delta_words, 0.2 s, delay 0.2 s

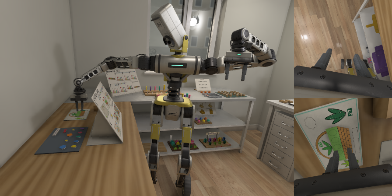R -496 451 1129, 2 99 -10, 98 0 18, 23. L 429 111 761, -11 94 -32, -95 0 31, 60. Base. Camera 495, 1 29 96, 100 -4 0

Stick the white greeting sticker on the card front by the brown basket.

R left 1 up 1 near 3 ccw 1 L right 0 B500500500
